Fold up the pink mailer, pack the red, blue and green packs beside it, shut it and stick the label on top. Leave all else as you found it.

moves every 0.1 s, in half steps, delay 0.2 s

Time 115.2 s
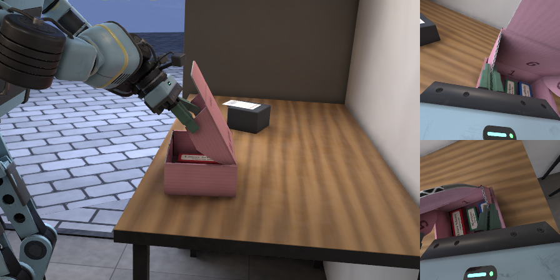C519 R495587509576565498492506401002e428539438 L496590563595531506508495400002e421573634

R491520495494498481514 L491518501503504478500
R497510497497500491500 L496508501
L498504499
hold
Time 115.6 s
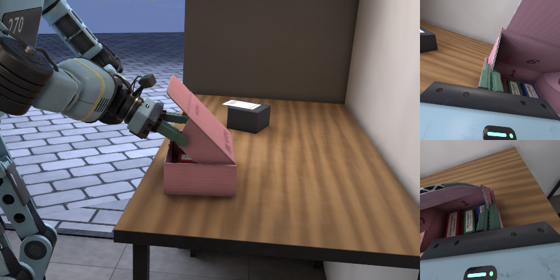C519 R492592508588547499496504400014e424545437 L494596564600509503503497400002e418575635

R494494498
R470474490497498503500
R454456479494490506509
R474454462488474517500e468428437
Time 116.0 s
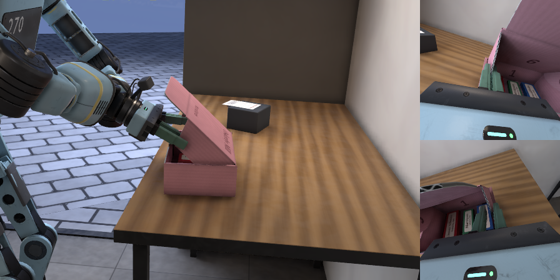C519 R489590508588547499497503400016e423544435 L494596564600509503503497400002e418576635

R502460448481458527510e460402428
R518462445477454530500e457402438
R521460450480454529508e462414456
R519452468482456528500
